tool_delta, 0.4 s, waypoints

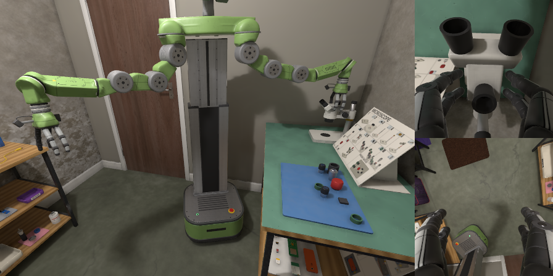R -640 351 696, 4 99 -14, -87 10 49, 126, tips 18 -74 147, 18 74 147, -18 74 147, -18 -74 147. L 823 363 1219, 0 100 0, 27 0 96, 73, tips 19 45 146, 18 -45 147, -18 -45 147, -18 45 146. Base. Camera 1348, -1 42 91, 100 3 0

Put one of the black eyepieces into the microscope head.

R500500500500500500500 L496487441499501501499t500500500i500500500m500500500 B500500500
